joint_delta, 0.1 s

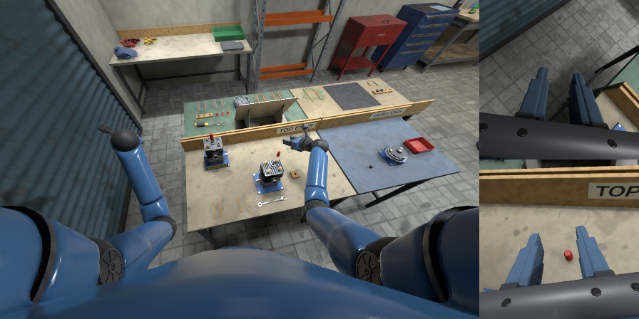R joints 17 24 72 40 -60 126, 715 -283 199, 71 37 -61, 46 -89 -1, 42. L joints 23 16 118 -17 -94 -158, 540 480 351, 46 51 -73, 78 -62 5, 28. Torso joints 843. Base. Head 0 56. Camera 101 0 907, 56 0 -83, 0 -100 0

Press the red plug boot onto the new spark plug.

L554470549479514478500 B500500500 E500500
